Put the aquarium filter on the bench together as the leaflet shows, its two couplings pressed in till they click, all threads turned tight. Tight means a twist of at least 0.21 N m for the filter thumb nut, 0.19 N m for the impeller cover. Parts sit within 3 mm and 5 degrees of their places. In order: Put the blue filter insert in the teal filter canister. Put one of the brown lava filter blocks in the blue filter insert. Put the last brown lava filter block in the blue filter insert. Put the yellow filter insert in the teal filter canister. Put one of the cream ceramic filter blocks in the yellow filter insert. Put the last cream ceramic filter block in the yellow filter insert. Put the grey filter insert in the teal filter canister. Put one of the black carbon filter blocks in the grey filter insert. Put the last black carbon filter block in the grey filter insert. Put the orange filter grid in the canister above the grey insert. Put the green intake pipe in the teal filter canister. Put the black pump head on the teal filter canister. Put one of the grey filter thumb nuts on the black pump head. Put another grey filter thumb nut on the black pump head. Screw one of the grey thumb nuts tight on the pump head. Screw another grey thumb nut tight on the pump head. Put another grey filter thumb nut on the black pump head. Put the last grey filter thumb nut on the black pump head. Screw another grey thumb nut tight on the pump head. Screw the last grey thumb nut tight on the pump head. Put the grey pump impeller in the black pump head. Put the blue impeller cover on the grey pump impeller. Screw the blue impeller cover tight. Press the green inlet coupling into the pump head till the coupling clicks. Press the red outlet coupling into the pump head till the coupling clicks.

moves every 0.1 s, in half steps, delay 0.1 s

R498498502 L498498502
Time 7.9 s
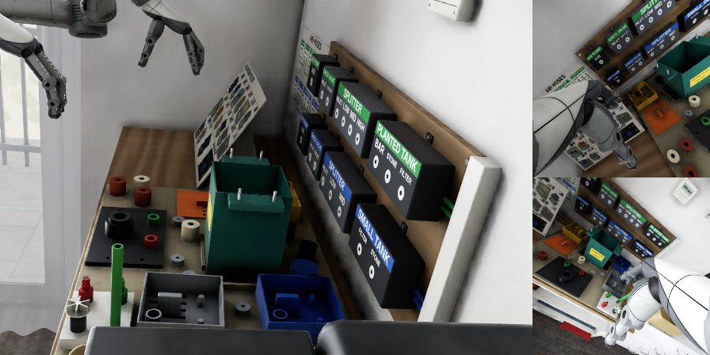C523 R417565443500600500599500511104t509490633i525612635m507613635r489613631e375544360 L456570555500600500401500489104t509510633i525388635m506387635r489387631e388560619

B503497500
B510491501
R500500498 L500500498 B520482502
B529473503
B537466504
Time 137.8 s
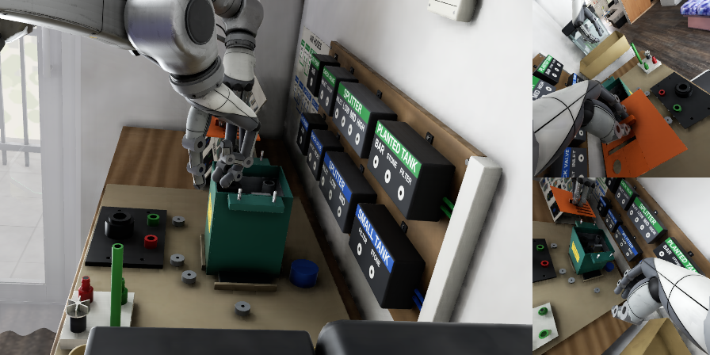C523 R495573418494600494573509568022t515532634i526570635m507570635r489544571e417508342 L495586520499600507486493599007t517461634i525438635m508438635r489454561e422521587

L548496385t501483494e569506406
L545512393t501483494e565518408
L539532409t501483494e555528420
L524554443t501483494e540536449
L511562474t501483494e525536477
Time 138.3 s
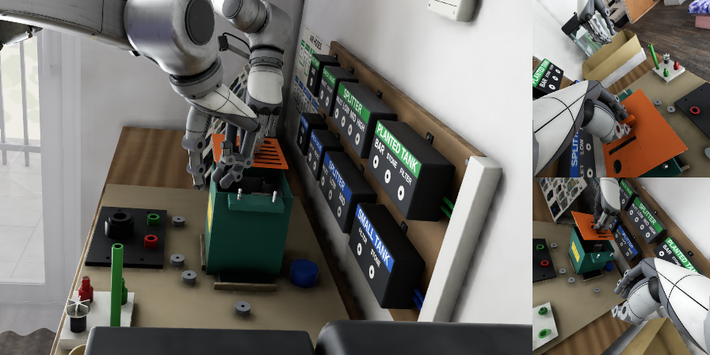C523 R495573418494600494573509568022t515532634i526570635m507570635r489544571e417508342 L509588490498600507486493599007t517461634i525438635m508438635r489454561e439523563

L502538496t501483494
Lt501483494
Lt501483494
Lt501483494
L498498502502500500500t501483494
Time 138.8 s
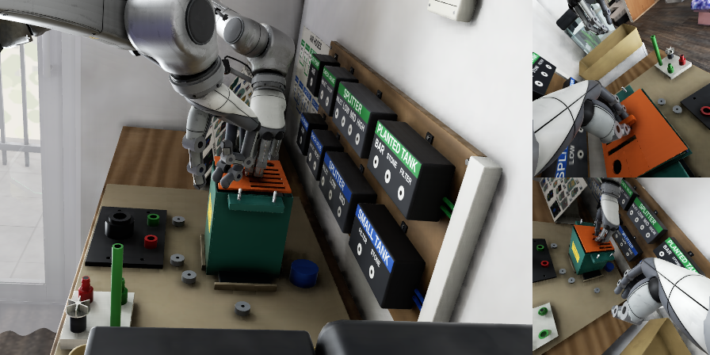C523 R495573418494600494573509568022t515532634i526570635m507570635r489544571e417508342 L510597486499600507486493599007t517461634i525438635m508438635r489454561e442527560

L500496504504502506500t501483494
L500494504504502512500t501483494i499508497
L498502502t501483494
L498508500t501483494
L502506500t501483494
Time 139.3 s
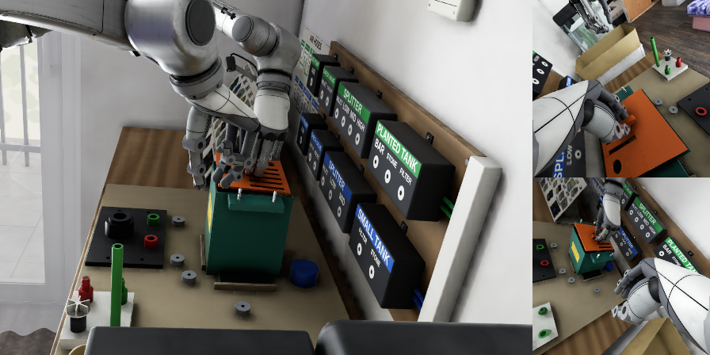C523 R495573418494600494573509568022t515532634i526570635m507570635r489544571e417508342 L511597486494599509488490599007t517461634i526438635m508438635r489454561e444528557

L504506498t501483494
L502514498t501483494m498509496
L498522500498500498500t501483494
L496526504494500490500t501483494
L494522506490502486500t501482494m500509496
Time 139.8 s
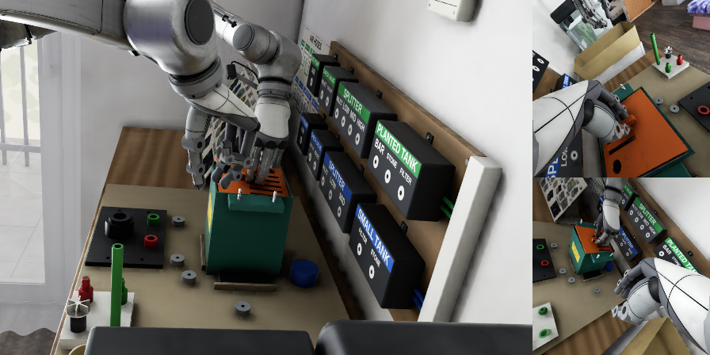C523 R495573418494600494573509568022t515532634i526570635m507570635r489544571e417508342 L511601486494599509487491599007t517462634i526438635m506438636r489454561e445531557

L496512504t501482494
L500506502t501483494
L500504500t501483494
L500504500t501483494e504506494
Lt501482494e502502494
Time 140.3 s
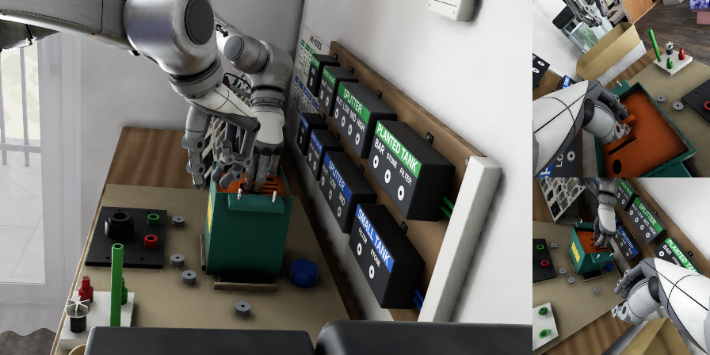C523 R495573418494600494573509568022t515532634i526570635m507570635r489544571e417508342 L511605486500600505488496599007t517462634i526438635m507439636r489454561e444533561

Lt501482494
L500500500t501482494
Lt501482494
Rt500499500 Lt501482494
Rt499493502i499509503m500494496 Lt501482494
Rt496480503i497523504m499481481 Lt501482494
Rt495468500i495533500m499477462 Lt501482494
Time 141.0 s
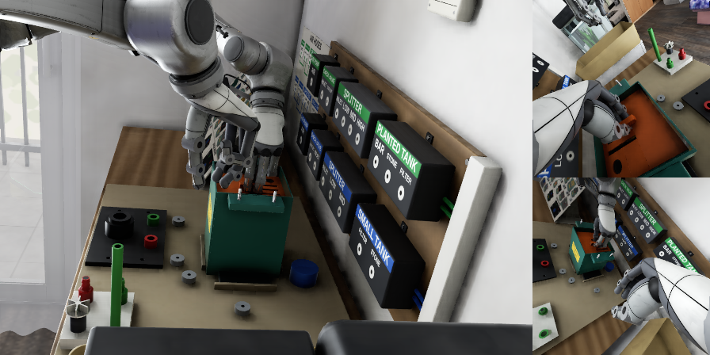C523 R495573418494600494573509568025t515530635i526572636m507568634r489544571e417508342 L511605486500600504488496599007t517462634i526438635m507439636r489454561e444533561

Rt495468497i495531496m500486456 Lt501482494
Rt497478496i494519495m501497473 Lt501482494
Ri495508498m501499488 Lt501482494
Rm500500494 Lt501482494
Lt501482494
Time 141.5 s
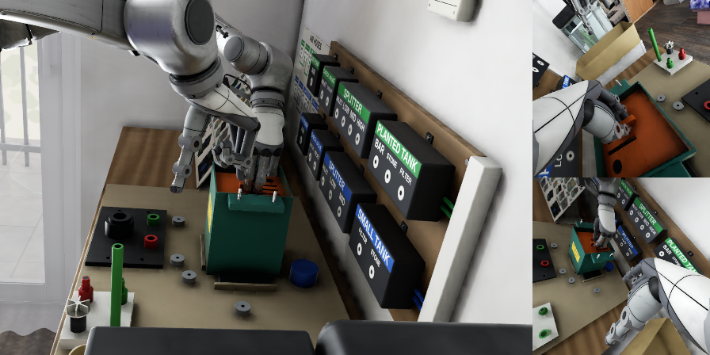C523 R495573418494600494573509568072t509491633i517612634m506546585r489544571e417508342 L511605486500600504488496599007t517462634i526438635m507439636r489454561e444533561

Lt501482494
Lt501482494
Lt501482494
Lt501482494
Lt501482494
R490504502500492500500t501506501i500492501 Lt500489497i499504499m499505498
R468516501502476498500t502509501i500489501 Lt500498500i500501500m500501500
R446528498504460496500t502511501i500488501 Lt500501500i500499500m500499500
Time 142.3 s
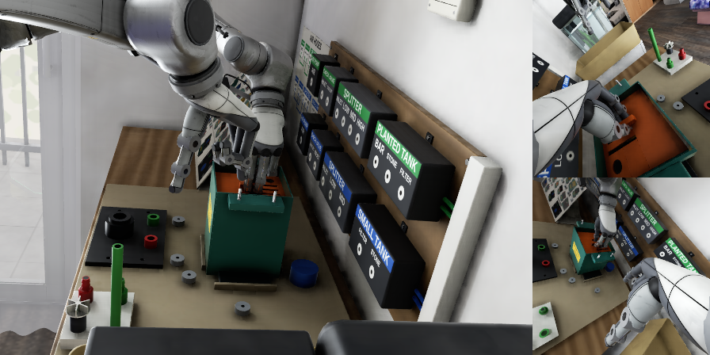C523 R494574418494600494571509569071t509491633i516610635m506547580r489544571e417508342 L511605486500600504488496599007t516462634i526438635m507439636r489454561e444533561

R434536498504450496500t502510500i500490500
R428540500504446498500t502510500i500489500 L496484506500498500500i500499500m500499500
R426540502506444500500t502510500i500489500 L492448516500494500500t500500499i500498500m500498500
R424538502506442500500t502511500i500490500 L481424533500486500500t500503500i500496500m500496500e469450527
R424540500506442500500t502511500i500490500 L462428563500474500500t499505500i500494500m500493500r500502504e446434552
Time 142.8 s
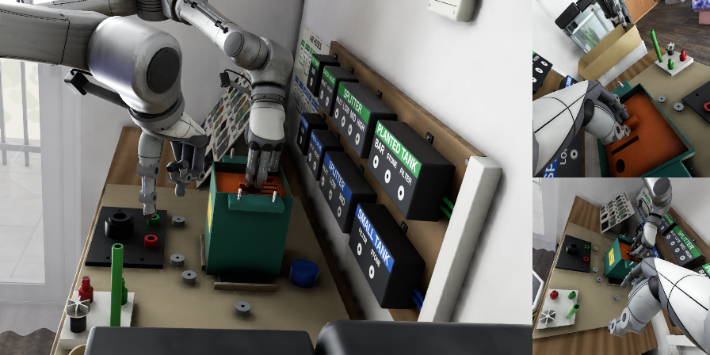C523 R478584417499600496534504594044t512509634i516590635m506547580r489544571e411517333 L511600487500600504486496599011t516464634i526437635m507437636r489454561e442530562

R432546500506450500500t502510500i500495500 L449440590500464500500r500501506e428430570
R454554503504466502500t501507500i500496500 L445454606502458502500r500501506e414434573
R474550503502480502500t499499500i500497500 L442464610502454502500r500501506e408440569
R490528502i499500500 L443468610502454502500e404446563
R496506500t500499500i500498500 L441466610502454502500r500501503e402452555
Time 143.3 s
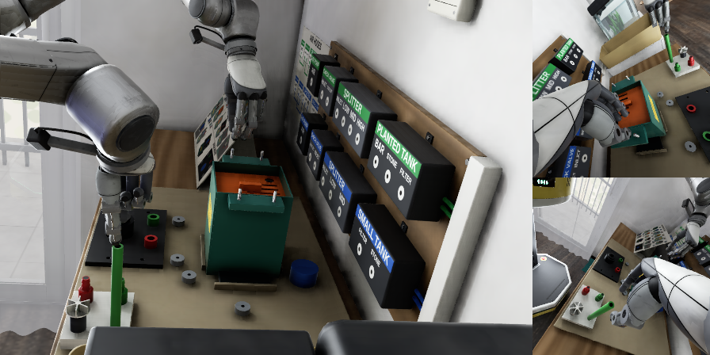C523 R463597417501600500496500600026t514521634i517580635m506546580r489544571e411522330 L498585511499600505453495588022t515468634i526431635m507430636r489456568e420511581

Rt500502500 L439466610502454504500e400462549
Rt501510499i501490499m500501498r500500499 L441466610504454504500
Rt500502500i499499500m500501500r500500501 L443468608504454504500
Rt500503500i500498500r500500501 L449472598502460504500e416516553
Rt500498500i500504500 L462478577502470502500e439524542
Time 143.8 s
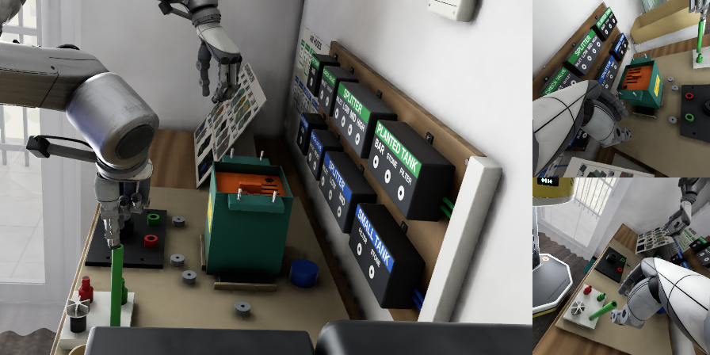C523 R463598417500600501495499600020t514525634i517575635m506547579r489544571e411522330 L482577540495600504420493559022t515469634i526431635m507430636r489457571e390502596

Rt500499500i500502500 L474484551504480502500
L487492522504490502500
hold
hold
hold
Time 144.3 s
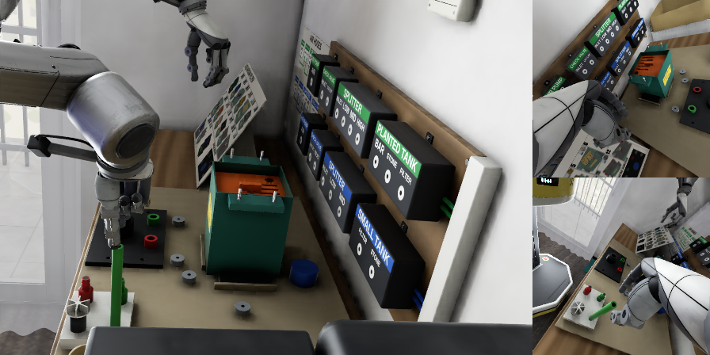C523 R463598417500600500495500600024t514523634i517578635m506547580r489544572e411522331 L476574552493600504411492545022t515469634i526431635m507430636r489457571e380506602

R496516502t500502500i499498500 L498498502
R496534502498498500500t500504500i500496500r500500499e518498509
R498540500t500501500i499500500e522500511
R500534500t500503500i500497500e518504507
R498520500t500499500i499500500e512504504
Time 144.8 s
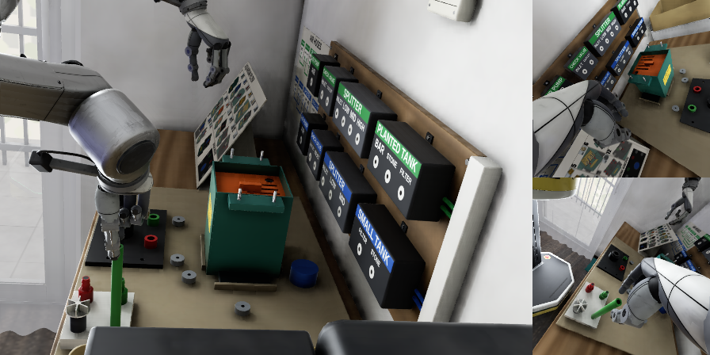C523 R463604417500600500494500600020t514526634i516577635m506547580r489544571e414523332 L476573552493600504411492545022t515469634i526431635m507430636r489457571e380505602

Rr500500501e506500502
Ri500501500
hold
R498500500t500501500i500498500
Rt501504500i500495500
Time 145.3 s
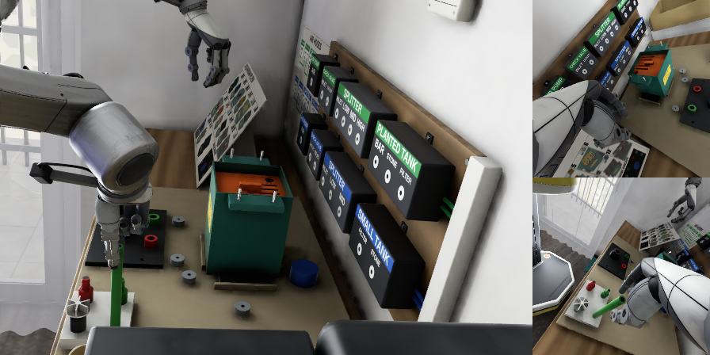C523 R463607417500600500494500600021t514525634i516577635m506547580r489544572e415523332 L476573552493600504411491545022t515469634i526431635m507430636r489457571e380505602

hold
Rt501503500i500495500
Rt501503501i500495500
Ri500495500
Rt501504500i500494500
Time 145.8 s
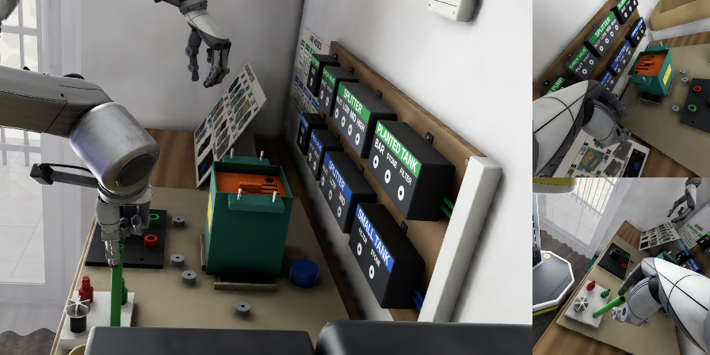C523 R463607417500600500494500600013t515529634i517571636m506547580r489544572e415523332 L476573552493600504411491545022t515469634i526431635m507430636r489457571e380505602

Rt501505500i500494500
Rt501505500i501494500
Rt501505500i501494500
Rt500502499i500497499
Rt501506498i501493497m500500498r500500498
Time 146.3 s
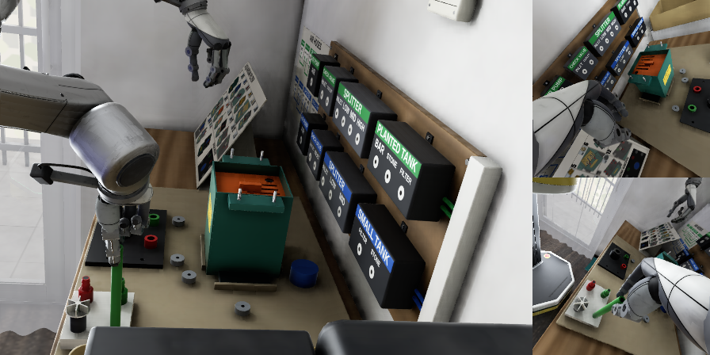C523 R463607417500600500494500600005t516535635i517564636m506547580r489544572e415523332 L476573552493600504411491545022t515469634i526431635m507430636r489457571e380505602

Rt501511497i502490496m500500496r500500497
Rt501512497r500500497
R498494500t501512497i501490497m500500497r500500497
R498474500t501511497m500500497r500500497
R498454500t500506498i500494498m500500497r500500497
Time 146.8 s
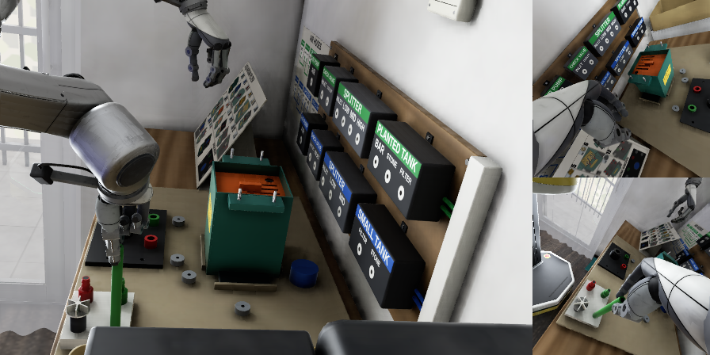C523 R463607417500600500494500600003t516536634i518562635m506548576r489544568e414523332 L476573552493600504411491545022t515469634i526431635m507430636r489457571e380505602

R496444500m500500497r500501497
R498442502t501507498i501493498m500500497r500501497
R500440502t501509498i501492498m500500497r500501497
R498438500t501511497i501491497m500500497r500501497
R498432500t501512496i502489496m500500497e490482504
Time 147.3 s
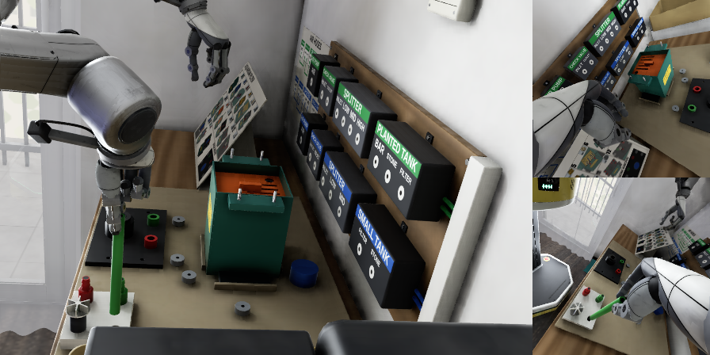C523 R463592417500600500494500600003t516535634i517562636m507548571r489545563e410521331 L476573552493600504411491545022t515469634i526431635m507430636r489457571e380505602

R498426500t501513496i502488495m500501497r500501498e492480506
R498416502t501514496i502487495e494482508
R502408508t501514496e500478512
R517414529500506500500t501514496e521468527
R536428555500514500500t501514495e543456543
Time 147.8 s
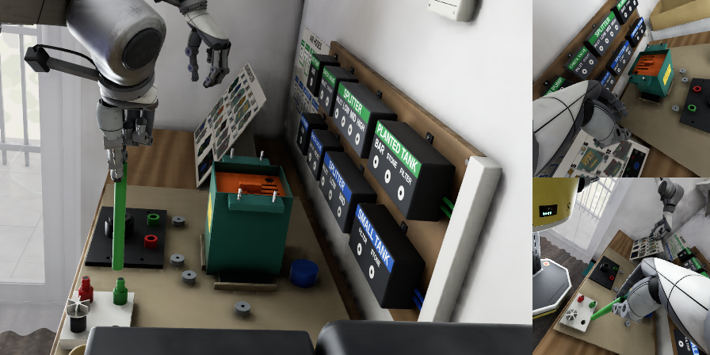C523 R463571418500600500494500600003t516536634i517561635m507549568r489546560e407517331 L476573552493600504411491545022t515469634i526431635m507430636r489457571e380506602

R553454582500520502500t501514495e560450560
R563478598500522500500t501512496i502488496e570450574
R567488602500524498500t501514496i502487495e569452582
R567488604500526498500t501514496e565456588
R565490602502526498500t501514496e561460596
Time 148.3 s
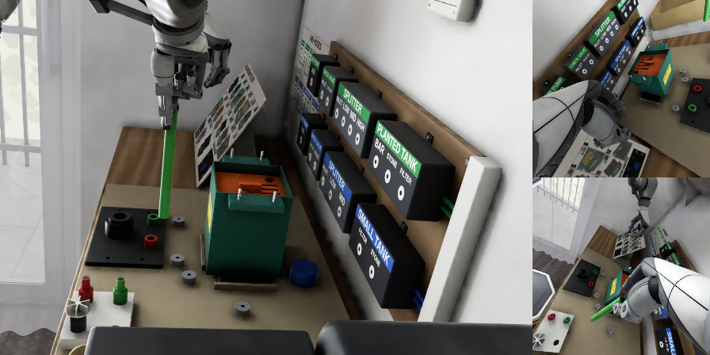C523 R478559440499600499512501599003t516536634i517562635m507549568r489546560e422504349 L476574552492600504411491545022t515469634i526431635m507430636r489457571e380505602

R567490602502524496500t501514496e555464600
R569488604502524496500t501514496e553468606
R569490602502526498500t501514496e549472612
R569492602502526496500t501514496e542480615
R567490602500526496500t501514495e538488619
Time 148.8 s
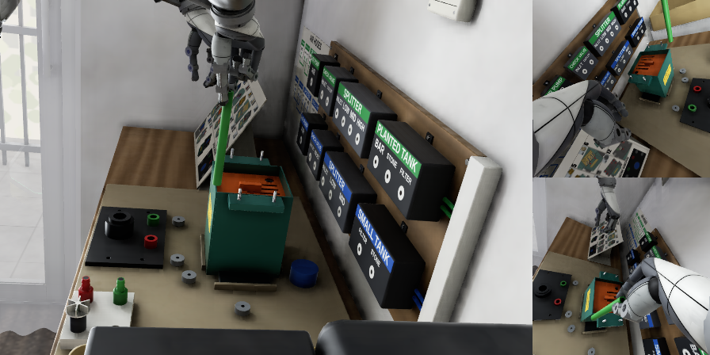C523 R497556468498600499535501594003t516536634i517561635m507549568r489546560e436494377 L476573552493600504411491545022t515469634i526431635m507430636r489457571e380505602

R567490600500526496500t501514495e534496621
R567494598502524496500t501514495e532506621
R559514588502522496500t501514496
R548536570500518496500t501514496
R529550541502512496500t501514496
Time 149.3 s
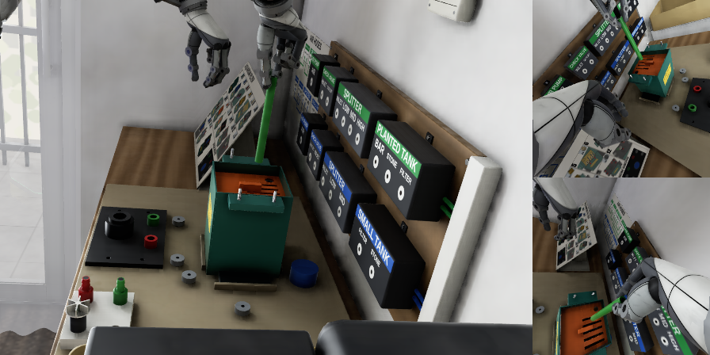C523 R515556496499600499555502583003t516536634i517561635m507549568r489546560e445494409 L476574553493600504411492545022t515469634i526431635m507430636r489457571e380505602

R514554514t501514496
R504536498t501514496
Rt501512496i502489496
Rt501507498i501493498
Rt501506498i501495498m500499501r500500501
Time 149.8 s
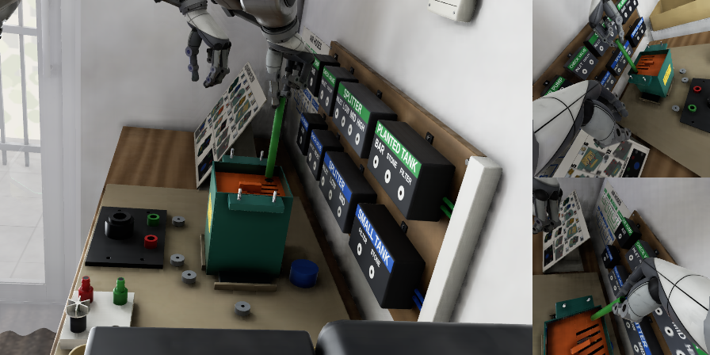C523 R519566502500600500560500580003t516536634i517561635m507549568r489546560e448497416 L476573552493600504411491545022t515469634i526431635m507430636r489457571e380505602

Rt501506498
R498500498i501494498m500499502r500499502
hold
R498500496
R498500496e502502512
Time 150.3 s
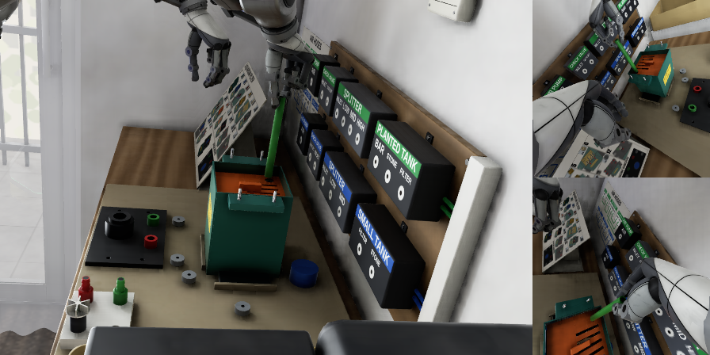C523 R519566502500600500559500580003t516536634i517562635m507548570r489545562e448497416 L476574552493600504411492545022t515469634i526431635m507430636r489457571e380505602

R500502498e502504512
Re506508506
R500502498
R500502496
R500502496
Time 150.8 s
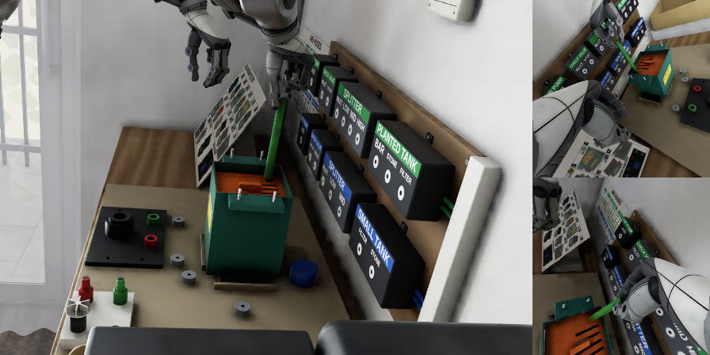C523 R520567503500600500559500580003t516536634i517563635m507548570r489545562e448497417 L476574552493600504411492545022t515469634i526431635m507430636r489457571e380505602

hold
R498500498
hold
hold
hold
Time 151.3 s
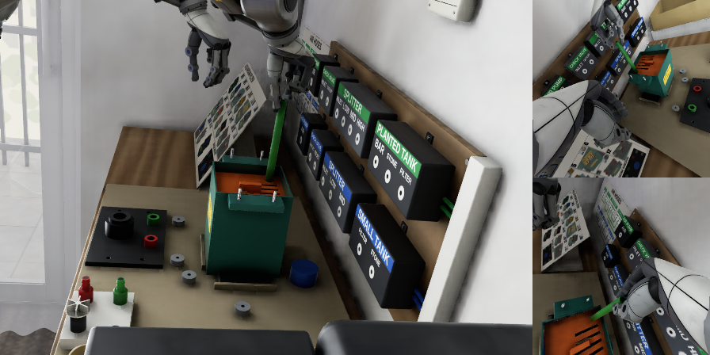C523 R520568502500600500559500580003t516536634i517563635m507548570r489545562e448498417 L476574552493600504411492545022t515469634i526431635m507430636r489457571e380505602

hold
hold
R498498496
hold
R496498496
hold
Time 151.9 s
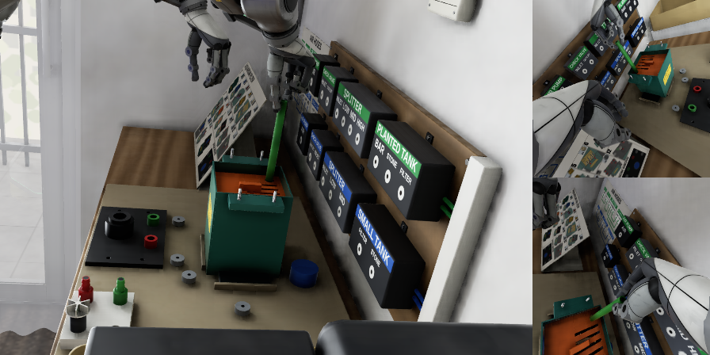C523 R520568502500600500559500580003t516536634i517563635m507548570r489545562e448498417 L476574552493600504411492545022t515469634i526431635m507430636r489457571e380505602

hold
hold
hold
hold
hold
